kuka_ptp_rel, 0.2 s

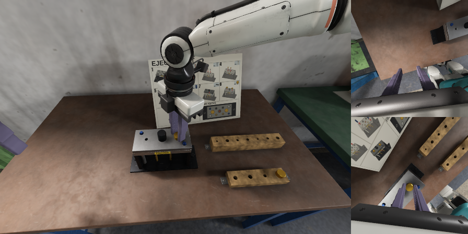R joints 121 9 -119 93 123 -68 123, 432 -9 153, -1 0 -100, -80 -59 0, 26. L joints 120 80 -90 122 -68 112 -139, 318 356 259, 0 0 -100, -10 -100 0, 50. Torso joints 355. Base. Camera 151 0 507, 71 0 -71, 0 -100 0

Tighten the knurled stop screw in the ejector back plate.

R: PTP_REL {A1 1.87, A2 -1.40, A3 -2.48, A4 -0.40, A5 2.87, A6 1.56, A7 15.54}
R: GRIP(15.7)
L: GRIP(50.8)
